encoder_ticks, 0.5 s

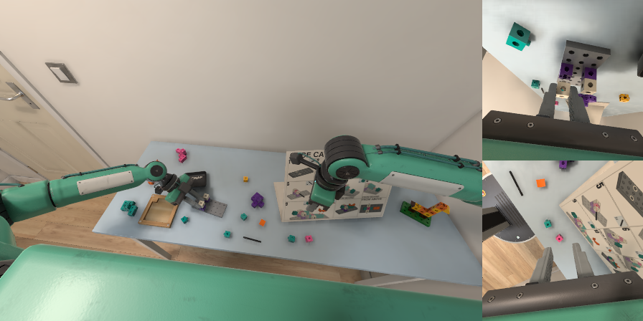R joints 74 50 -82 136 80 -94 14, 391 -177 1004, 0 0 -100, 94 -34 0, 32. L joints 45 63 -78 109 109 -51 -78, 428 210 841, -15 -69 -71, 98 -20 -1, 19. Torso joints 700. Base. Head 6 50. Camera 131 9 1487, 64 7 -77, 11 -99 0
2894,2618,1114,3594,2955,979,2211,32,2560,2769,1165,3284,3288,1471,1156,19,700,0,0,2048,2120,2617

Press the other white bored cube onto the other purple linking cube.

2894,2618,1114,3593,2955,979,2211,32,2561,2766,1161,3283,3267,1476,1165,0,700,0,0,2048,2120,2617
